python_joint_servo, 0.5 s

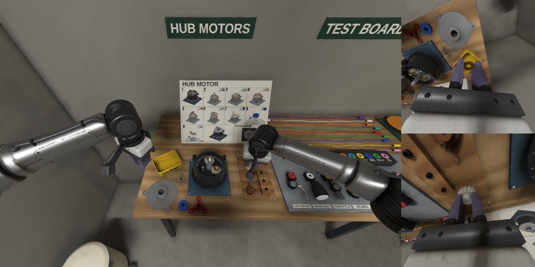R joints 83 37 -94 87 -103 79 -114, 609 -211 59, 14 -4 -99, 25 97 0, 17. L joints 92 40 -86 99 92 -95 29, 537 190 184, 0 0 -100, 51 86 0, 19. Torso joints 321. Base. Head 0 46. Camera 241 0 611, 70 0 -72, 0 -100 0
right.servo_j([1.453, 0.640, -1.638, 1.513, -1.795, 1.370, -1.985])
right.gripper.move(0.017)
left.servo_j([1.600, 0.702, -1.504, 1.736, 1.609, -1.655, 0.505])
left.gripper.move(0.019)
torso.move(0.321)
base.move(0.000, 0.000, 0.000)
head.move(0.000, 0.801)

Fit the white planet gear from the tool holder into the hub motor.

right.servo_j([1.562, 0.568, -1.583, 1.552, -1.717, 1.535, -1.722])
right.gripper.move(0.000)
left.gripper.move(0.000)
